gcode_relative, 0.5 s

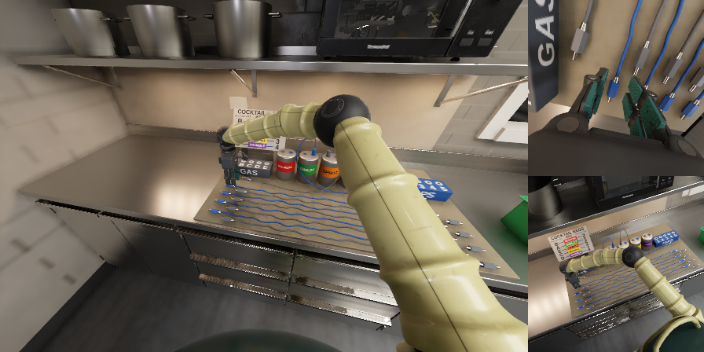R 809 258 64, 0 0 -100, -100 9 0, 36. Base. Camera 137 11 604, 80 10 -60, 13 -99 0

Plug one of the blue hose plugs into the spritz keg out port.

G91 G1 X0.5 Y-0.4 Z-28.6 A0.0 B0.0 C0.5 S29.3
